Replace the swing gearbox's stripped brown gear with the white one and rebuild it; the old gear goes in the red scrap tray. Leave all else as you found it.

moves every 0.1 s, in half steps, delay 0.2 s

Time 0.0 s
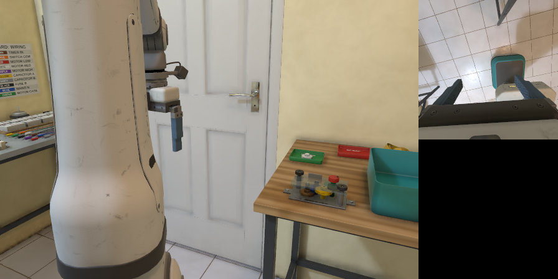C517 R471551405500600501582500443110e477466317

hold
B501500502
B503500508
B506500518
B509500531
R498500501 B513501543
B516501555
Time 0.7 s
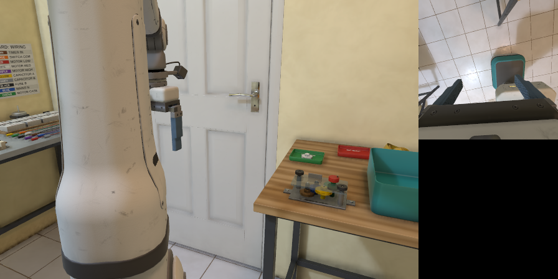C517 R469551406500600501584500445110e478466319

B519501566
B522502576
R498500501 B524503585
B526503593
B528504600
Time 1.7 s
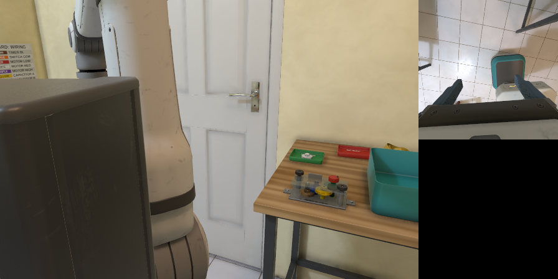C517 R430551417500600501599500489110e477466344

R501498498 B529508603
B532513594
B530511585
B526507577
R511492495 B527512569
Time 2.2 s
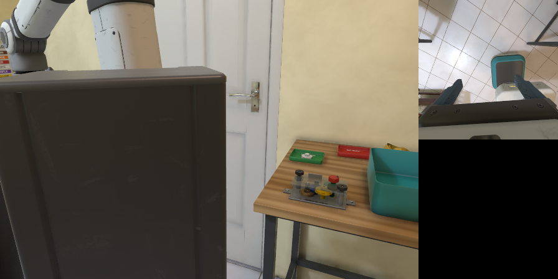C517 R399552412501600500597499524110e469466358

B526512563
B522509558
R509494496501502502500 B522512550
R490506503 B520512544
B515511537
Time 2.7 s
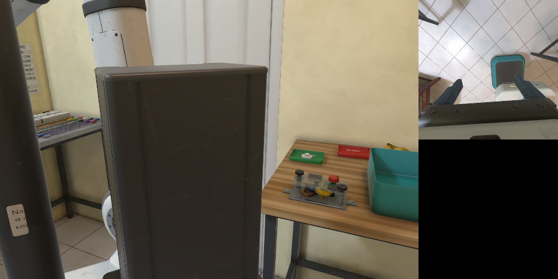C517 R380551403499600501589500546110e461466367

B513513528
R496502501 B509513520
B505513512
R504498501
B503513501
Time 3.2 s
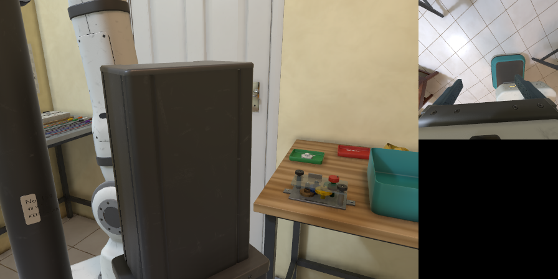C517 R373551399500600500584500554110e457466372

B507513498
B512513490
R501500502 B517512480
B522512470
B527511461
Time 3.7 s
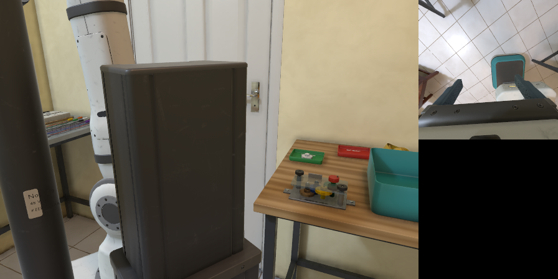C517 R370551402499600501583500555110e453466376

R499500502 B532510450
B536508442
B540507435
B544505430
R501500502 B547503426
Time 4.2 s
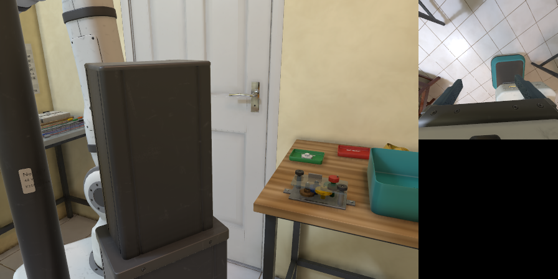C517 R362551423500600501586500551110e444466392

B550502422
B553499420
B555497418
B557496419
B558494422
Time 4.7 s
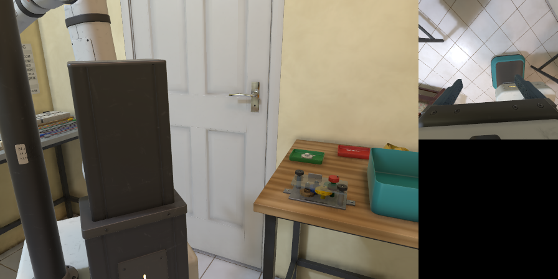C517 R357551460500600501592500539110e434466419

R502500499 B559493424
R502500501 B559491428
B558491434
B557490441
B555489447
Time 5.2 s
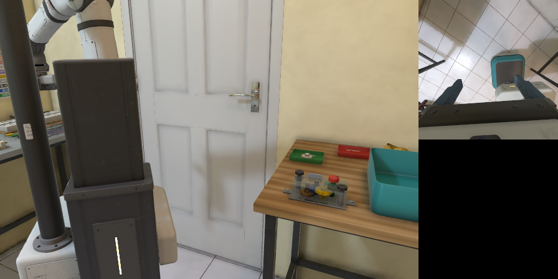C517 R360551506500600501598500522110e428466450

B553489454
R500500500 B550489463
B547489473
R499500498 B543489480
B538489483
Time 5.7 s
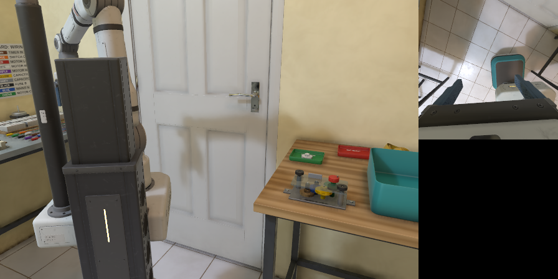C517 R370551546500600500600500505110e427466479

R497500497 B533488486
B528488489
B523488492
B518488496
B512487501
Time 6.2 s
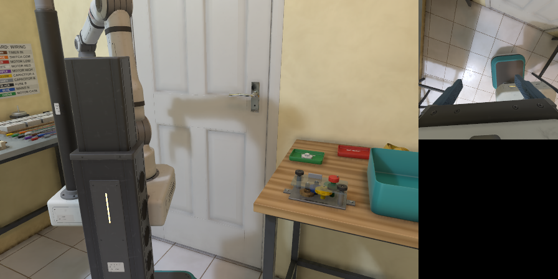C517 R376551569500600500600500496110e429466498

B506487505
hold
B499487504
B499487498
B499487490
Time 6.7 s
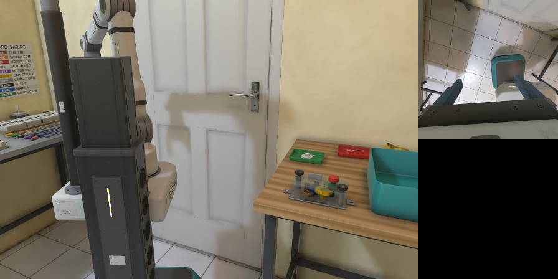C517 R377551574500600501600500495110e429466502

B499487481
R502500499 B499487470
R502500501 B499487461
B500487452
B500486446
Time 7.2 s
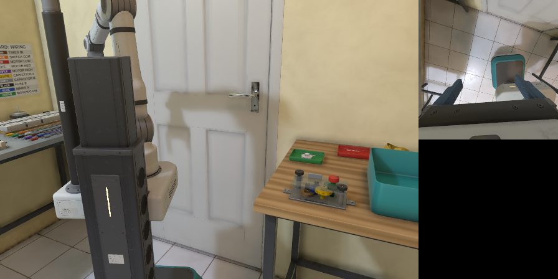C517 R382551578500600501600500490110e430466504

R502500501 B501486441
B501486436
B502486431
B501486425
B502485418
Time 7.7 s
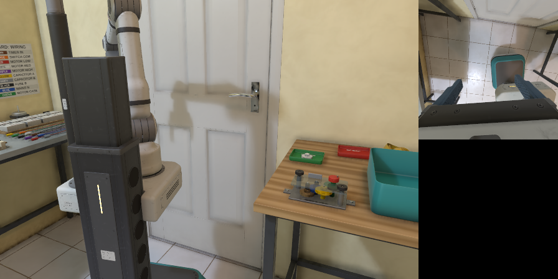C517 R400551588500600501597500474110e434466507

B503484412
R504500501 B503484407
B503484405
B505482403
B505483399
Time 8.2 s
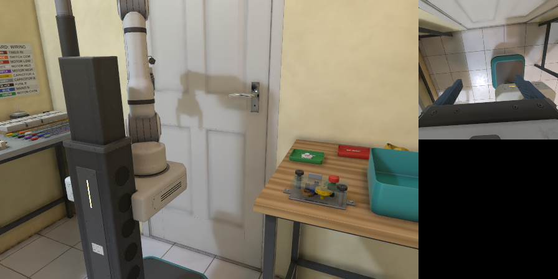C517 R427551597500600501587500451110e441466510

B506481393
B510479395
B508483400
B509482399
B513478405
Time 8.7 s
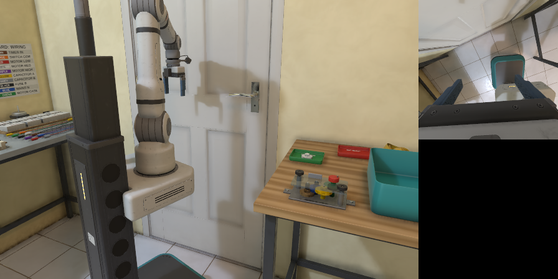C517 R465551598500600500566500425110e450466511

B511482404
B512479401
B514477409
B509483414
B511478414
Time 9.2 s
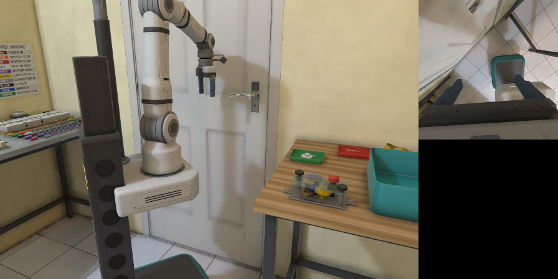C517 R507551585500600501537501407110e461466510

B511476420
B507481420
B508476420
B508475422
B504478422
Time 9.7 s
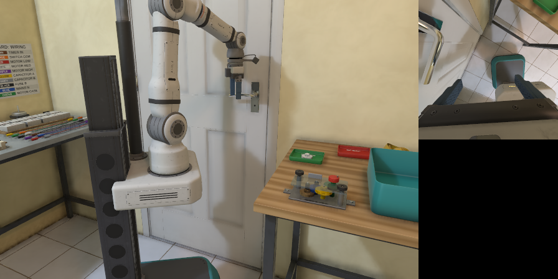C517 R536551565501600500508500400110e471466505

B505474425
B505473431
B503475432
B504471437
B504472446
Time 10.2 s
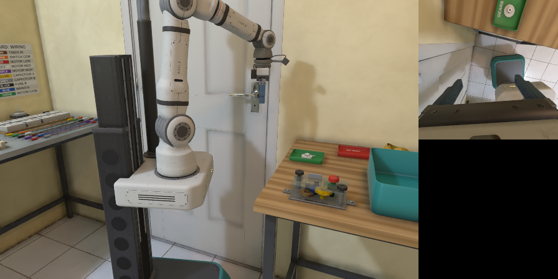C517 R555551542501600500481500402110e477466501

R497500505 B501473449
B502470456
B500471462
B499471462
B498470463
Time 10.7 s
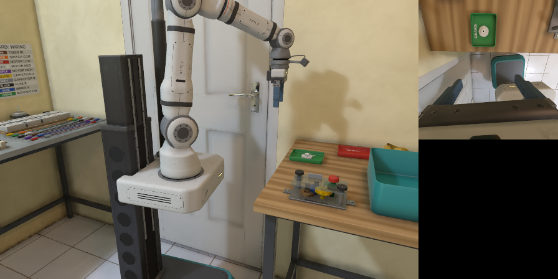C517 R566551522500600500464500407110e482466496

R501500496 B498470465
B498469468
B499469474
B499469481
hold
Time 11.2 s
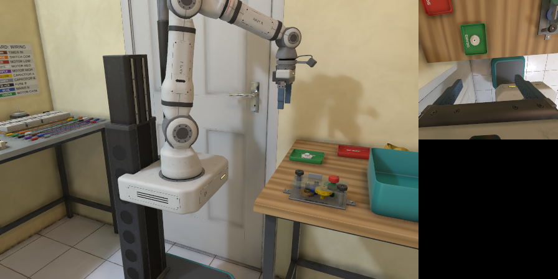C517 R568551513501600500456500410110e482466494

R501500502
hold
hold
hold
hold
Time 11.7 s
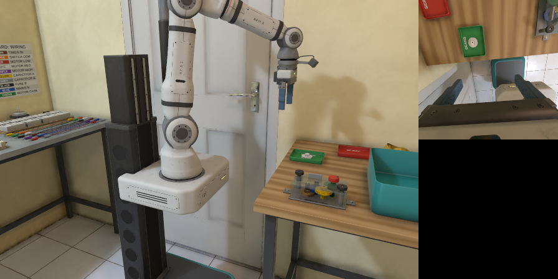C517 R569551512501600500455500411110e482466494

hold
R505506478500500500460 B500500500
R508512452501500502460
R513518424501500502460
R518522409500500500460
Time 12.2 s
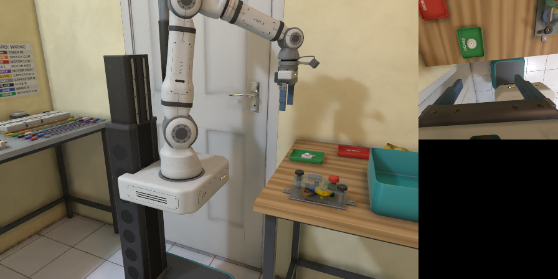C517 R569553507500600500455500411100e483466494

R517526400500500500460
R519526398500498500462
R519526398
R519524400498500499500
R519526400
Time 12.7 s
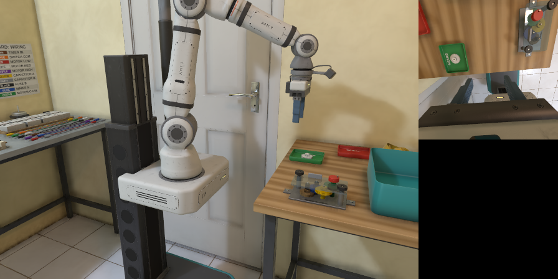C517 R574559482499600501456501410055e489466490

R519526398
R521526397
R519526398
R518532402
R518536409
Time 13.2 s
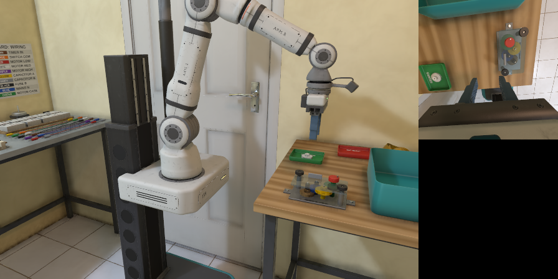C517 R579566455500600500455500410044e500469483

R513540432
R508540459
R503524481
R500508494500498500500
hold
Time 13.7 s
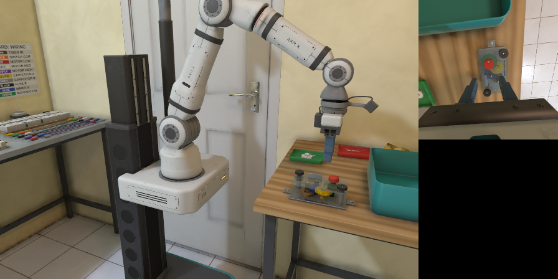C517 R582575440500600500456500410044e509473475

hold
hold
hold
R501498502
hold
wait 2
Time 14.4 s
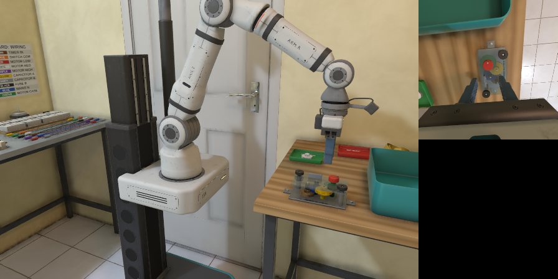C517 R582575440500600500456500410044e509473475

R511520493500500500494
R521540486
R521550486
R513546493
R503540497499500498500
R502538499
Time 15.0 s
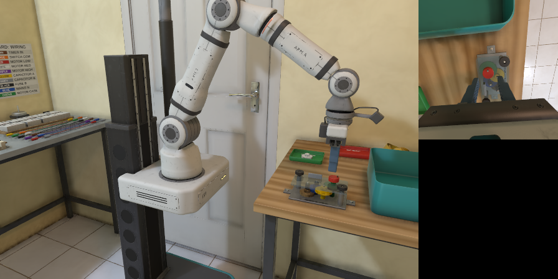C517 R585583438499600500456500410038e516477472

R500524500
hold
hold
R500498500500500500462
R500500500
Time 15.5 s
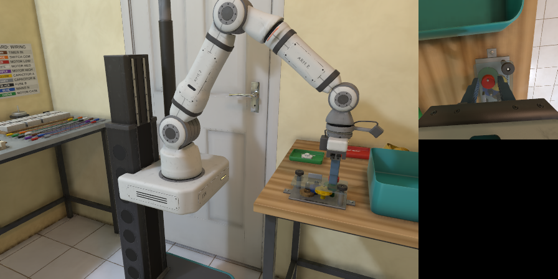C517 R586589437500600500456500410038e518478471

hold
hold
R500498500
R500490500
R501482502
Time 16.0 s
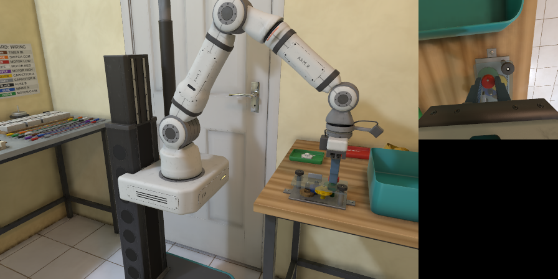C517 R586589437500600500456500410027e518478471

R505476511
R510474524
R526486551
R539496579
R547500595
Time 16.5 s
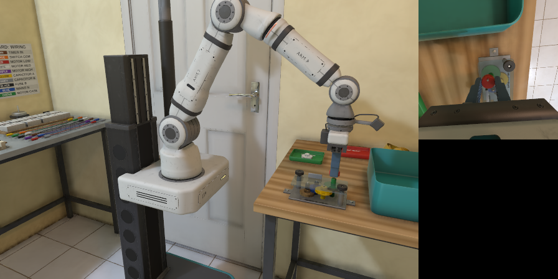C517 R587584441500600500456500410027e517477474

R548500599
R549500601
R549500601
R549500601500500500500
R549500601
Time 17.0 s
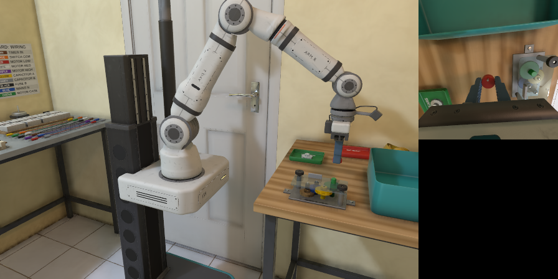C517 R600584466500600500456500410027e524479483

R549502601
R547510599
R542532590
R539554577
R526570551
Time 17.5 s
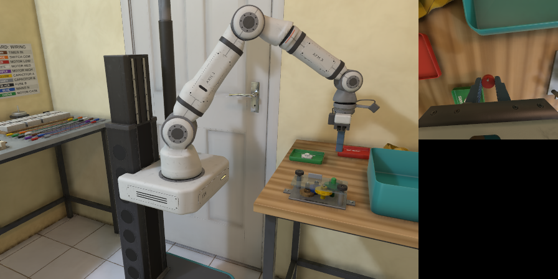C517 R613586492500600500456499410027e534485494

R513570526
R503554510
R501536502
R499518498
R499504498
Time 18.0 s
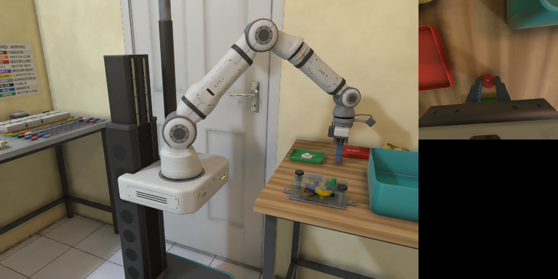C517 R618602502500600500456500410027e542492497

hold
hold
R499504498500500500510
R499504498500500500509
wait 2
R500488500500502500500
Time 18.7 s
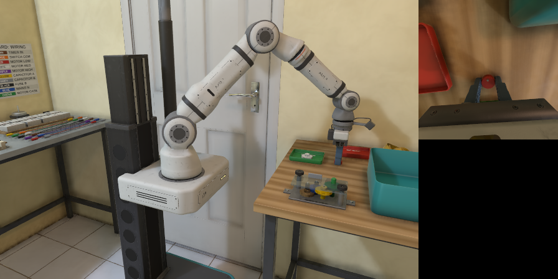C517 R618603502500600500456500410036e543492497

R500466500500508500500
R497440490500530500500
R489422472500564500500
R480428447500590500500
R467450422498598501500
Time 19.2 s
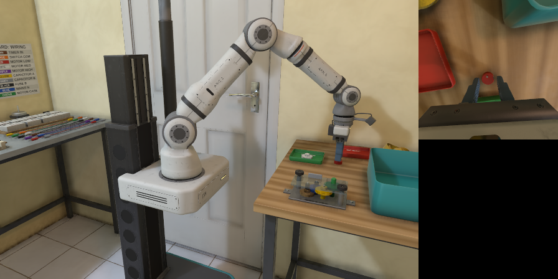C517 R618594500500600500443500418036e538488495

R463474404498598501500
R459488397500598500500
R458496395500598500500
R458500395501598502500
R459500397499596502500
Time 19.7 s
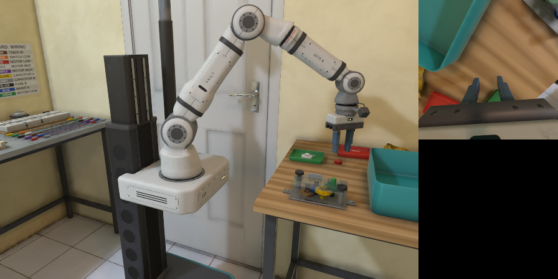C517 R608585478501600500400501494036e528481485

R457500398498596501500
R459498397498598501500
R458500395498598501500
R459500397498598501500
R457500398498598501500
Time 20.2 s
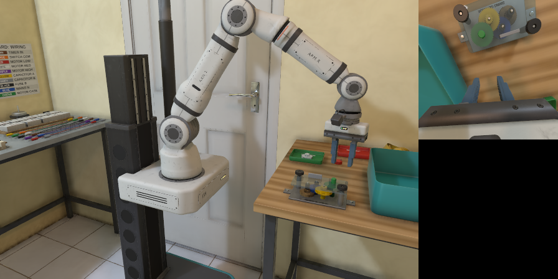C517 R597585450500600500433500574036e522479475

R463502406500596500500
R470506423500596500500
R481514451499580502500
R490526478499550502500
R498528494498524501500
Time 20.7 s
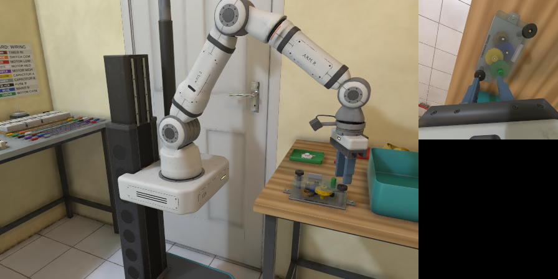C517 R587586427500600501515499599036e519480466

hold
R501502502
hold
hold
hold
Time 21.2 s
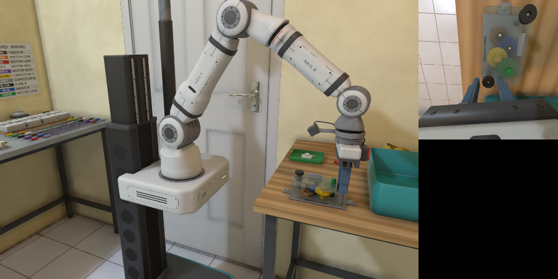C517 R587590425500600500531500595036e521481465

R498498501500500500464
hold
R500500500
hold
R500500500500492500500
R500500500500454500500
